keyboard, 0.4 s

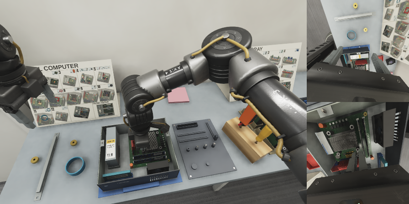R -43 561 286, 0 100 0, 17 -1 -99, 8. L -330 343 283, 0 100 0, 18 0 98, 87. Base. Head -3 47. Camera 649, 0 73 68, 100 0 0

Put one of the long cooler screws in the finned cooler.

R> f4 x3
